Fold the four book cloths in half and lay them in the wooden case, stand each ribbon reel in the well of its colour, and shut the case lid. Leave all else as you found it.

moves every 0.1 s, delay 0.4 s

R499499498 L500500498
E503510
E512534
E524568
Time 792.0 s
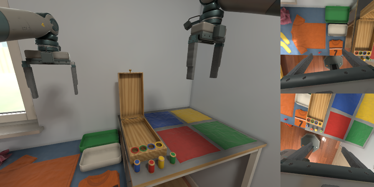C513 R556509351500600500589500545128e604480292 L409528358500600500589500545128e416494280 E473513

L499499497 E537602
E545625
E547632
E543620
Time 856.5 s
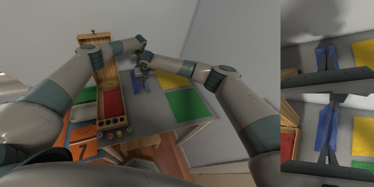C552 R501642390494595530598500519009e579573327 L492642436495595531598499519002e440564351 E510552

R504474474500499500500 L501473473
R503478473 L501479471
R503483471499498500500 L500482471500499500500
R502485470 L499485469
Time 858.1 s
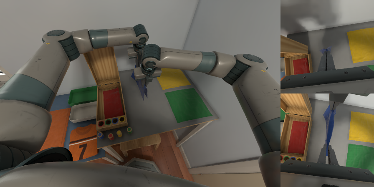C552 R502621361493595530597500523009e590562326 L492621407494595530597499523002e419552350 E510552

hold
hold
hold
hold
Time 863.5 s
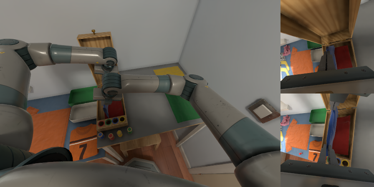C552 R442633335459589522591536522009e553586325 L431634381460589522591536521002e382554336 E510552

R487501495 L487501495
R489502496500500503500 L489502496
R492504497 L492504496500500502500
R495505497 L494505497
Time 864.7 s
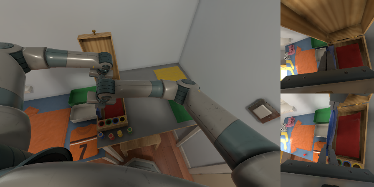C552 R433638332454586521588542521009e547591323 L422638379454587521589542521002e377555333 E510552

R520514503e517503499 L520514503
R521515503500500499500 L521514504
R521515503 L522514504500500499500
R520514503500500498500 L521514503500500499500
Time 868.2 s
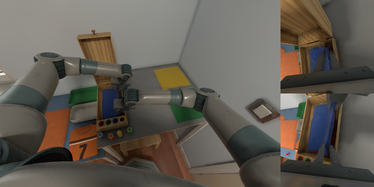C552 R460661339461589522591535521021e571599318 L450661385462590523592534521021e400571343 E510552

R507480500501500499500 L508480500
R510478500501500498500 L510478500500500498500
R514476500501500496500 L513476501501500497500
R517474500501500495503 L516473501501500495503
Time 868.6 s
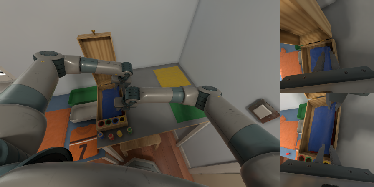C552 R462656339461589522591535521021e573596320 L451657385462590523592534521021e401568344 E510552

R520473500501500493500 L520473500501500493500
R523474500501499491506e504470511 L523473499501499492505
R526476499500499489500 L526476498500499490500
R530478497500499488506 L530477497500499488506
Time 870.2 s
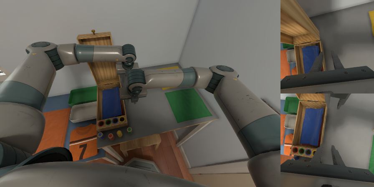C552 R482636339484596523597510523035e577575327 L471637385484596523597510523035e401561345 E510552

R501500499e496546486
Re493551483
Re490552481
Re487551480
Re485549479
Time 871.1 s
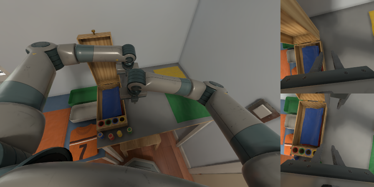C552 R482636339484596523597510523035e574594321 L471637385484596523597510523035e401561345 E510552

hold
hold
hold
R501499499500500500500
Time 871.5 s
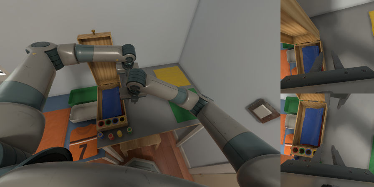C552 R482636339484596523597511523035e568608313 L471637385484596523597510523035e401561345 E510552

hold
hold
B500500499
B498501491
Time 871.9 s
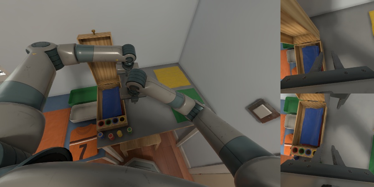C552 R482637339484596523597510523035e565613310 L471637385484596523597510523035e401561345 E510552

B496502477
B493503461
L502498498500500500500 B492504447
B490505436
B488505428
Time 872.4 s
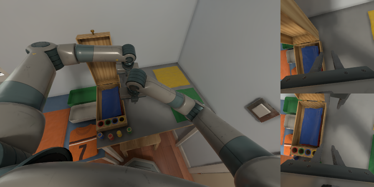C552 R482637339485596523597510523035e565613311 L471637385485596523597510523035e401561344 E510552

B487506424
B488506423
B489506427
L500499499 B489505435
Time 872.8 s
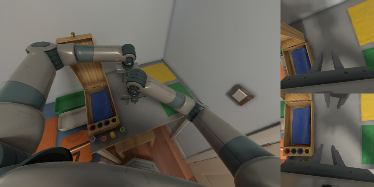C552 R482637339484596523597510523035e563613313 L471637385485596523597510523035e398561343 E510552

B491504446
B493503459
B496502475
B498501490
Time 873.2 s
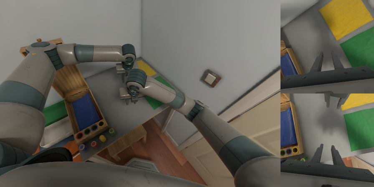C552 R482637339484596523597510523035e563613313 L471637385485596523597510523035e398561343 E510552

hold
hold
hold
hold
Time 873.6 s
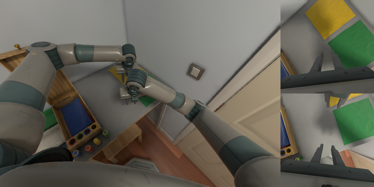C552 R482636339484596523597511523035e564613311 L471637385484596523597510523035e401561345 E510552

R508499503500498500500e512491505 L505499502500498500500
R514499509501497499503e523482510 L508500508501497499503
R521500516501495499500e534473514 L512502513501495499500
R525501520501494499500e539468514 L514503517501494499500
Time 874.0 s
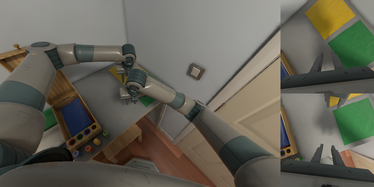C552 R482637339484596523597510523035e565613310 L471637385485596523597510523035e401561345 E510552

R528502522500493499500e543463514 L516505518501492499500
R529503523500492499504e541466510 L517505519501491498505
R531505524501492499500e538474504 L518507520501491498500
R532507525501491499503 L518508521501491498500
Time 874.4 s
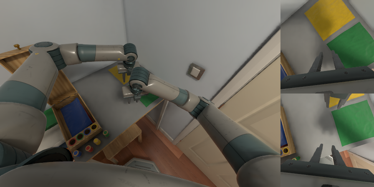C552 R486637343485596523596509526038e570609313 L474637388485596523596509526038e403561346 E510552

R533509526501491498500 L518510522502490498500
R534511527501490498500 L519512522502489498505
R533513526501490498500 L519515521502489498500
R532515526501489498505 L518516520502489497503
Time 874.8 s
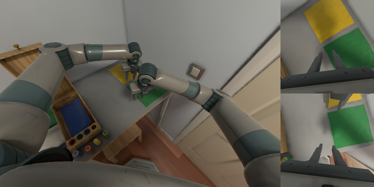C552 R494638350484596522594508534045e582599316 L478639394484596522593508535043e410563347 E510552

R531516525502489498500 L518517518502489497500
R530517524502489498503 L517517517502488497503
R528518522502489498500 L516519515502488498500
R527519521501490498500 L515519514502489498500
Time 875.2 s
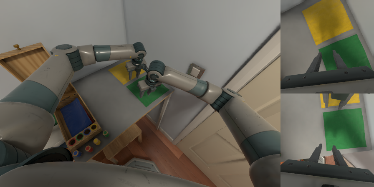C552 R505642359484596521590506544050e591596314 L484644401483596521589505545051e418565349 E510552

R525520519501490498500 L514519513502490498500
R523520518501491498503 L512518511501492498500
R520520516502493498500 L511519509
R517521514501495498500 L509520507501497499503
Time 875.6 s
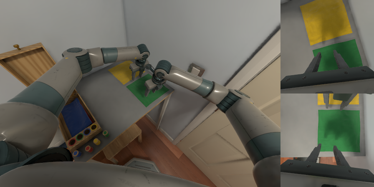C552 R514648366483596520584503555053e598596312 L489650407483597520582502557054e427569350 E510552

R515522512501497499500 L508520506
R513523510 L506520505
R511523508 L506518504
R509520506 L505516502
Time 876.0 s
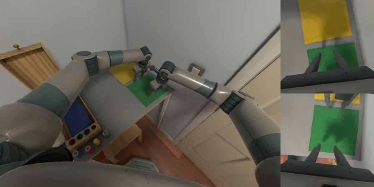C552 R520654372483597520578501562056e601596310 L493656411483597519577501563055e434573349 E510552

R506514504 L503510501
hold
hold
hold
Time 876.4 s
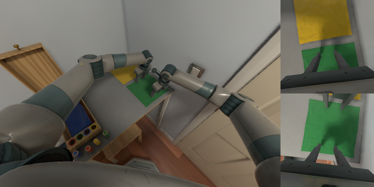C552 R525662376483597519577500564056e602598309 L495662413484597520577500564057e440577349 E510552

hold
hold
hold
R499499499 L498499499
hold
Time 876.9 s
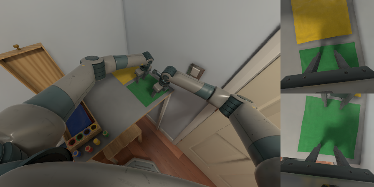C552 R526665377484597520577500564056e602599308 L496665413484597520577500564057e441578348 E510552

hold
R499499499
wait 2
R499501498 L499501498
R498503498 L498502497
R498504497 L498504497
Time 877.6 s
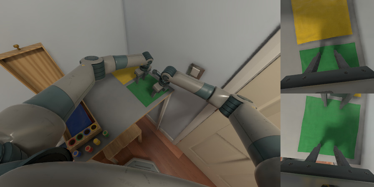C552 R525665377484597520577500564056e601599308 L495665413484597520577500564057e441578348 E510552

R498504498 L498504497
R499503498 L499503498
R499503499 L499502498
L500501499
R500501499
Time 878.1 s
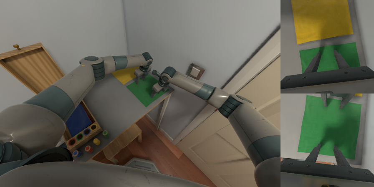C552 R525666377484597520577500564056e601600308 L495666413484597520577500564057e441579348 E510552

L500500499500500500497
hold
hold
hold
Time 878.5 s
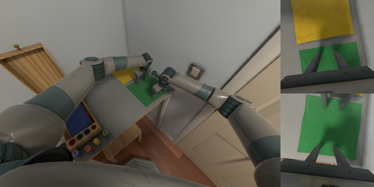C552 R525667377484597520577500564056e601600308 L495667413484597520577500564057e441579348 E510552

hold
R500501499500500500492 L500500499500500500494
hold
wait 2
R500501499500500500495 L499500499500500500495
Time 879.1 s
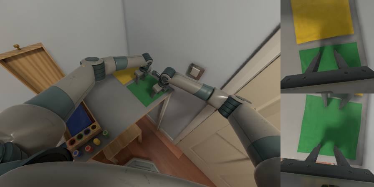C552 R525667377483597520577500564055e601600308 L495667413483597520577500564049e441579348 E510552

hold
hold
hold
R500501499500500500493 L499500498500500500493
hold
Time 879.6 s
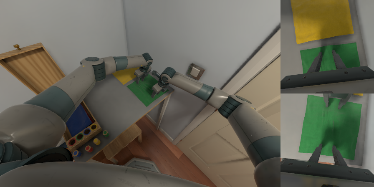C552 R525667377483597520577500564044e601600308 L495667413483597520577500564044e441579348 E510552

hold
hold
R500501499500500500495 L499500499500500500495
hold
hold
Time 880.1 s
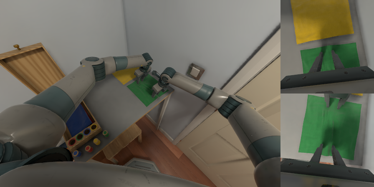C552 R525667377483597520577500564037e601600308 L495667413483597520577500564037e441579348 E510552

hold
R500501499500500500493 L500500499500500500494
hold
hold
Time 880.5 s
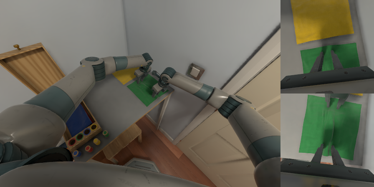C552 R525667377483597520577500564033e601600308 L495667413483597520577500564033e441579348 E510552

hold
R500501499500500500495 L499500499500500500494
hold
hold
hold
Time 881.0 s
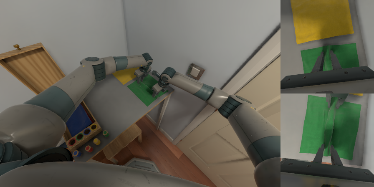C552 R525667377483597520577500564026e601600308 L495667413483597520577500564027e441579348 E510552

R500501499500501500493 L499500499500500500494
hold
hold
hold
R499501499500500500495 L499500499500500500495
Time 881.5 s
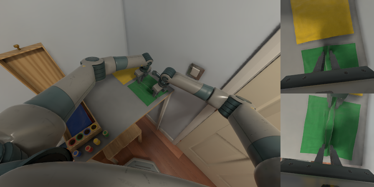C552 R525667377483597520577500564022e601600308 L495667413483597520577500564021e441579348 E510552

hold
R499501499500500500495 L499500499500500500495
hold
R500501499500500500495 L499500499500500500495
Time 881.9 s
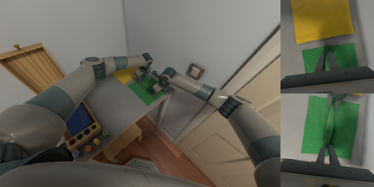C552 R525667377483597520577500563015e601600308 L495667413483597520577500564015e441579348 E510552

R500501499500500500495 L499500499500500500495
R500501498500500500495
hold
hold
hold
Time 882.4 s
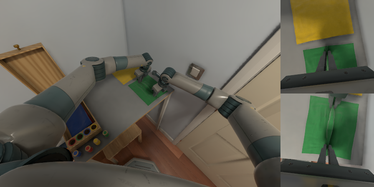C552 R525667377483597520577500563009e601600308 L495667413484597520577500563009e441579348 E510552

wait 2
R499495499 L499494498
R499490498 L499489498
R499483499 L498482498
R499477498 L498477498
R499473497e502485508 L498473497
R498471497 L498471497
R498469497 L497469497
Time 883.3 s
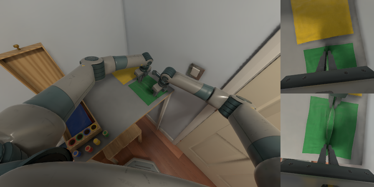C552 R525665376483597520577500563009e601600308 L495665413484597520577500563009e441579348 E510552

R497468497499499500500 L496468496
R496466496 L496465496
R495464495 L495464495
R493464493 L493463494
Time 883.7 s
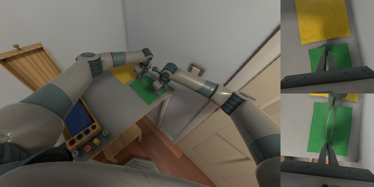C552 R524656376484597520577500563009e602595310 L494656412484597520577500563009e437573349 E510552

R492463493 L492463492
R490464491 L491463491
R490464491 L489464490
R489466490 L488466490500499500500
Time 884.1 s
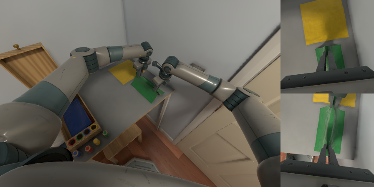C552 R523647375483597520577500564009e603591311 L493647412484597520577500563009e435569350 E510552

R488468490 L488469489
R487471488 L487471489
R486474488 L487474488500500500500
R487477487 L486476488
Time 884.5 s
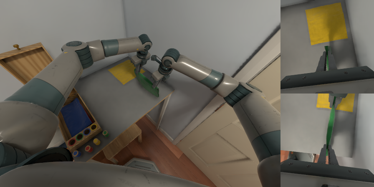C552 R521636373483597520577500564009e602587314 L490636409484597520577500563009e430563351 E510552

R487479488 L487479487
R488482488 L487482488
R489485490 L489485490
R492489493 L492490492
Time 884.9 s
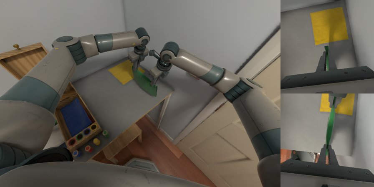C552 R517627370483597520577500564009e600583316 L487627406484597520577500564009e424558351 E510552

L496494495
R499497497
hold
hold
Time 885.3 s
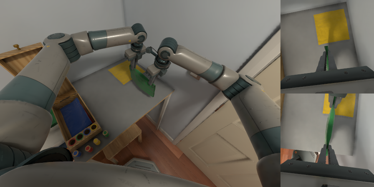C552 R513622367483597519577500564009e598580318 L483622403484597520577499564009e418555350 E510552

hold
hold
hold
hold
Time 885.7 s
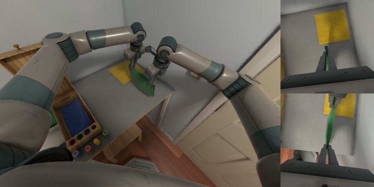C552 R512621366483597519577500564009e597580319 L482621402484597520577500564009e417554350 E510552

hold
hold
hold
hold
